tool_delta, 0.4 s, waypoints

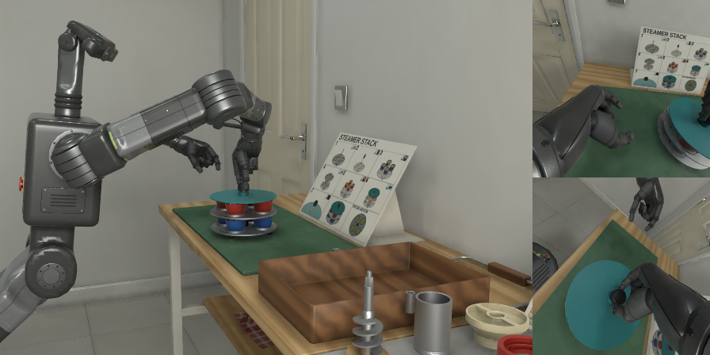R -67 295 1587, 5 99 -14, -34 15 93, 15, tips 15 25 124, 15 67 125, 6 45 63, -10 42 57, -22 42 51. L -185 282 1799, 45 72 -53, -77 0 -64, 33, tips 15 -14 124, 15 -80 125, 7 -43 74, -10 -40 66, -22 -39 59. Base. Camera 443, 0 17 99, 100 0 0

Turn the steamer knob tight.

R499500500500514596485t501514496i501487497m500501499r500500500l500500500 L500500500t500499500i500500500m500500500r500500500l501500500 B500500500
